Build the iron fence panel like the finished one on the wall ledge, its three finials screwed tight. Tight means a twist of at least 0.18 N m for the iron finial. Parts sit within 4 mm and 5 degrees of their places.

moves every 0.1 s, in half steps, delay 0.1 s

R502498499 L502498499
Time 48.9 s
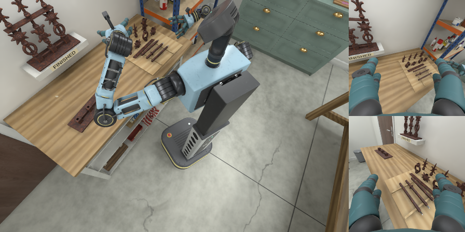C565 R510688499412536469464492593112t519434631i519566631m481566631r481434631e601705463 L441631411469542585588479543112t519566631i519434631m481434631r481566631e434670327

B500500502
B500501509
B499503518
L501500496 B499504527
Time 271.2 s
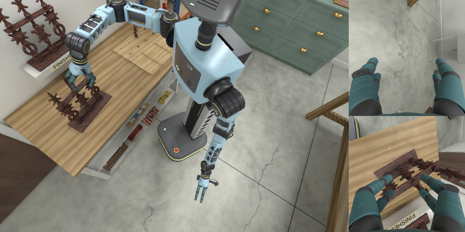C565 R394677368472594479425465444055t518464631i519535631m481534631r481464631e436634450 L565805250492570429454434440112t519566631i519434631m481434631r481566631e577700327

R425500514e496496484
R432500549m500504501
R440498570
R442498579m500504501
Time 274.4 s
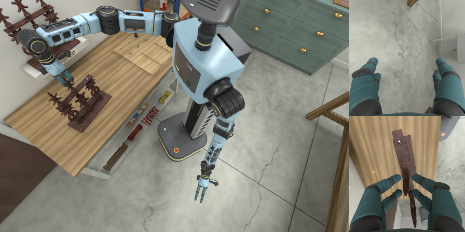C565 R380670370500600500588500452023t518480631i519519631m481519631r481481631e433627423 L565805250492570429454434440112t519566631i519434631m481434631r481566631e577701327

hold
hold
R502498501
hold
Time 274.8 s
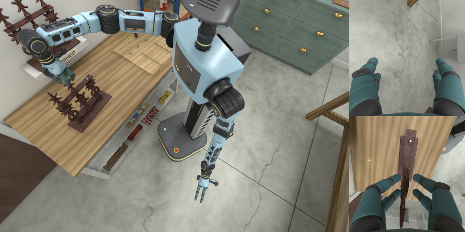C565 R380670370500600500595500468023t518480631i519520631m481520631r481480631e434627423 L565805250492570429454434440112t519566631i519434631m481434631r481566631e577701328

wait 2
R501508502
R501516502
R501522502
R501524502499500502500t500506500i500495500m500495500r500505500
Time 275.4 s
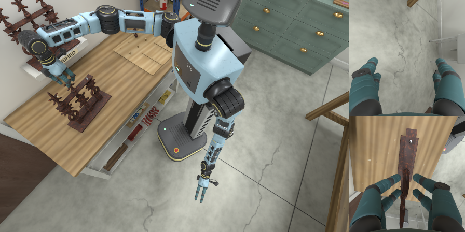C565 R380672370500600500595500468023t518480631i519520631m481520631r481480631e433628423 L565805250492570429454434440112t519566631i519434631m481434631r481566631e577701328

hold
Rt500506500i500495500m500495500
Rt500506500i500495500m500495500r500505500
R502500501t500506500i500495500m500495500r500505500
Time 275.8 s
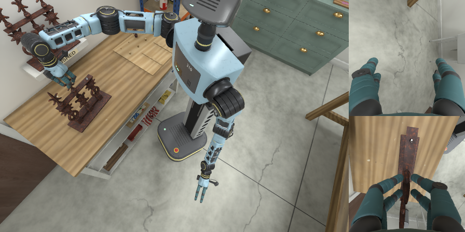C565 R379675370500600500595500468010t518488631i519514631m481515631r481485631e433629424 L565805250492570429454434440112t519566631i519434631m481434631r481566631e577701328

Rt500506500i500495500m500495500r500505500
Rt500506500i500495500m500495500r500505500
Rt500501500i500497500m500495500r500505500
R504500501i500499499m500495500r500499500
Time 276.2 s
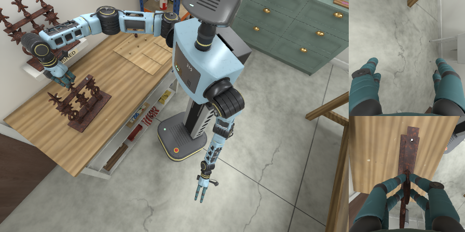C565 R379675370500600500595500468003t518492632i519511632m481509632r481489632e433629424 L565805250492570429454434440112t519566631i519434631m481434631r481566631e577701328

Rt500508496i500489495m500492496r500508496
Rt500519490i500475486m500478487r500524487
Rt500527483i500464475m500466475r500536475
R502498501500506500500t500528481i500462471m500464472r500537472
R504498501500542500500t500527483r500536473
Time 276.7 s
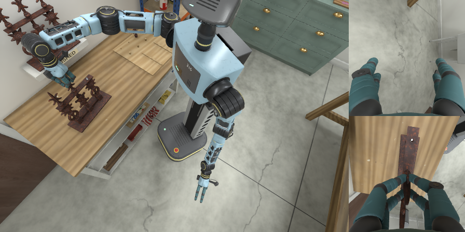C565 R379675370500600500594500467000t518494630i519509631m481507631r481492630e433629424 L565805250492570429454434440112t519566631i519434631m481434631r481566631e577701328

R504498501500584500500
R504498501500618500500i500462472
R502498501498634499500
R502498501498640499500e499496496
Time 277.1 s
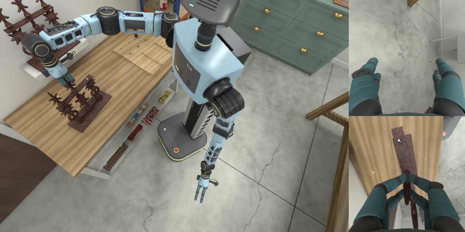C565 R379675370500600500566500424000t519494631i519509631m481507631r481492630e433630424 L565805250492570429454434440112t519566631i519434631m481434631r481566631e577701328

R502498501498642499500
R502498501500642500500
R504498501500642500500
R504498501500642500500
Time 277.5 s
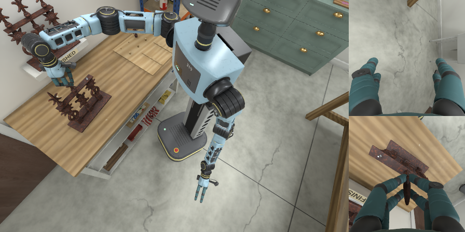C565 R379675370500600500495500400000t519494631i519509631m481507631r481492630e433629424 L565805250492570429454434440112t519566631i519434631m481434631r481566631e577700327

R504498501500642500500e501498498
R501498502500644500500 Le499502502
R501496502498644499500
R501496502498644499500
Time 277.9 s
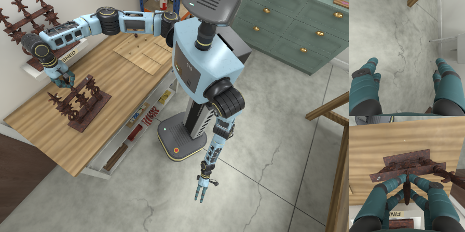C565 R379675370500600500427500432000t519494631i519509631m481507631r481492630e433630424 L565805250492570429454434440112t519566631i519434631m481434631r481566631e577700327

R503496503500644500500e501498498
R503496503500644500500
R504496501500644500500
R504496501499644502500
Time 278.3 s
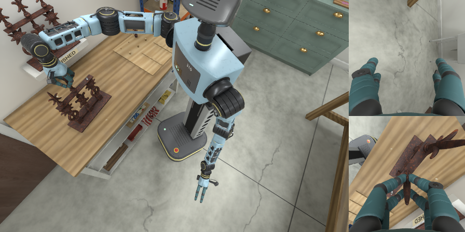C565 R379675370500600500400500503000t519494631i519508631m481508631r481492630e433630424 L565805250493570429454434440112t519566631i519434631m481434631r481566631e577700327

R503496503499636502500e499498498
R503496503499600502500i500464473m500462471r500533475
R503496503500560500500
Ri500466475m500460470r500530478
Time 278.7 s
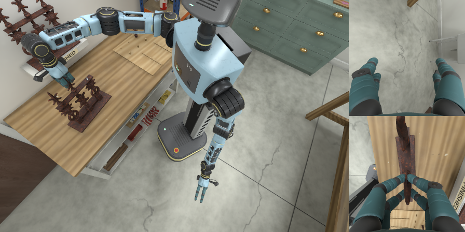C565 R379675370500600500418500557000t518492632i519506630m481511632r481496629e433630424 L565805249492570429454434440112t519566631i519434631m481434631r481566631e577700327

hold
Rt501529481i500467475m500459469r500528479
hold
Rt501523487i500474483m500466479r500522486
Rt500509497i500491496m500487495r500508496
Rt500499500i500501500m500501500r500499500
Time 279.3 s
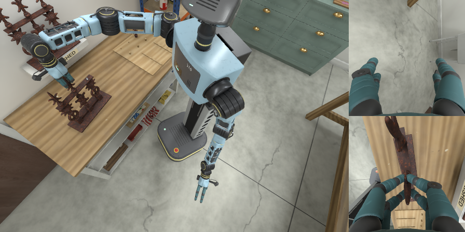C565 R379675370500600500420500560000t518491632i519506630m481512632r481496629e433629424 L565805249492570429454434440112t519566631i519434631m481434631r481566631e577700327

Rt500497500i500503500m500503500r500497500
Rt500496500i500505500m500504500r500495500
Rt501487499i500515500m500512499r500484501
Rm500510499
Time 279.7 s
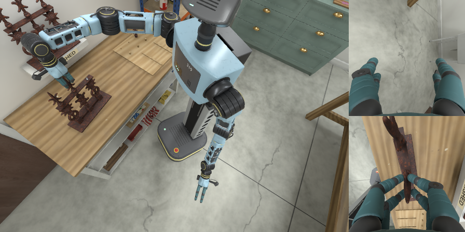C565 R380674370500600500421500562008t517486632i519511631m481517632r481492630e433629424 L565805250492570429454434440112t519566631i519434631m481434631r481566631e577700327

Rt501493499i500509500m500504499
R502500501t500499500
Rt500501500
R501496502
